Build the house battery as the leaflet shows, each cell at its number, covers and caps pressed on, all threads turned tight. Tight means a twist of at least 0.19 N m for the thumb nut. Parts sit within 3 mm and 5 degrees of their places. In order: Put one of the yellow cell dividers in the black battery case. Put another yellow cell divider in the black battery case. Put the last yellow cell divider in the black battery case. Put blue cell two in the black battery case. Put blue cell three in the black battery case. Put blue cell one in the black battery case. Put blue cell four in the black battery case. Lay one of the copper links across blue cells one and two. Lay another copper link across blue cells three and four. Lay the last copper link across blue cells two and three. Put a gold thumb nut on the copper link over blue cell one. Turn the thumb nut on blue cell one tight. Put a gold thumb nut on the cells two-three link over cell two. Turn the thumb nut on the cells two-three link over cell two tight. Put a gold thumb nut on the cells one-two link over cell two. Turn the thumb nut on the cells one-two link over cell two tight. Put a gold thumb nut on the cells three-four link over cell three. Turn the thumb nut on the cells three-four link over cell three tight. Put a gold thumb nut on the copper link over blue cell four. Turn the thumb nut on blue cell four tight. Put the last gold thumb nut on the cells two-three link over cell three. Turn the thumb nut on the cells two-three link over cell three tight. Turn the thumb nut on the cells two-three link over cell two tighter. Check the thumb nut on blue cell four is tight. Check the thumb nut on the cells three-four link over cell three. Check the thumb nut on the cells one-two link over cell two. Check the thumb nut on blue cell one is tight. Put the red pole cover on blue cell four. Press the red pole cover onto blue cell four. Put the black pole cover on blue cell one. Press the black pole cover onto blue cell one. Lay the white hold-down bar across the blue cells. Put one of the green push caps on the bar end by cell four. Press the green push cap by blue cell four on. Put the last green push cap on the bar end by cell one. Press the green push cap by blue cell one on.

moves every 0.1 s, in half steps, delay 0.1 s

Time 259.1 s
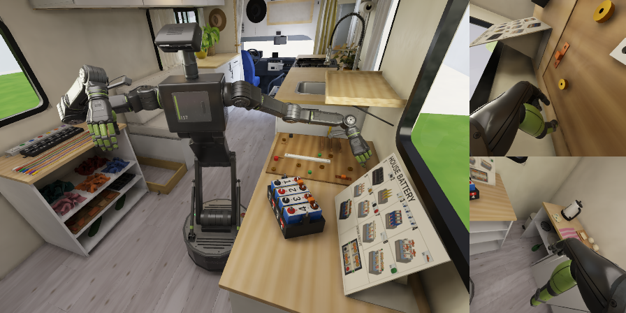C534 R388581418500600500531500405096t515488623i521606624m504606625r487607622l472604602e322572468 L655667476551585486528499596021t515478624i515428625m506456574r490460566l479461559e569610517

L464496477507502519500
L450496467509504524500
L440496464509506531500
L437494461510508535500
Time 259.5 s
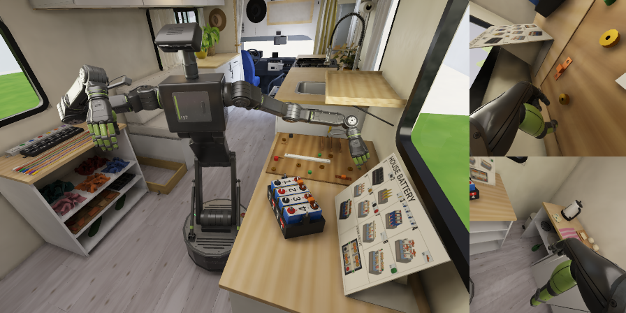C534 R388581418500600500531500405096t515488623i521606624m504606625r487607622l472604602e322572468 L645667470534593490530499595021t515478624i515428625m506456574r490460566l479461559e569610518

L437494461512506534500
L438494459512506532500e513484483
L439496460512506532500
L447494466510506528500
